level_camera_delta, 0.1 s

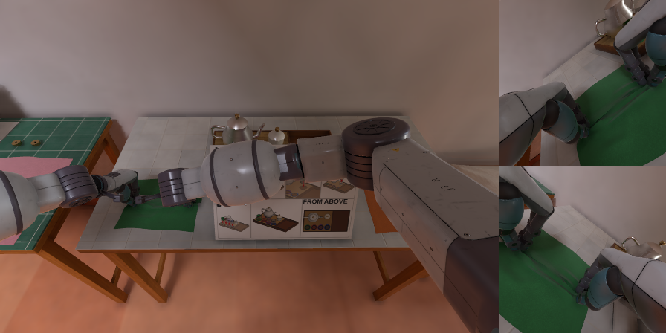R -209 702 467, 1 100 -1, -11 1 99, 0, tips 21 46 154, 30 64 155, 6 61 155. L -393 702 470, 1 100 -1, -11 -1 -99, 0, tips 21 -47 154, 30 -58 153, 6 -61 155. Base. Head 0 49. Camera 723, 0 75 66, 100 0 0

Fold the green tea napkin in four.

R501496501500500500500t502518494i499487495m501494497 L499497499500500500500t502483495i499507497m500504498 B500500500
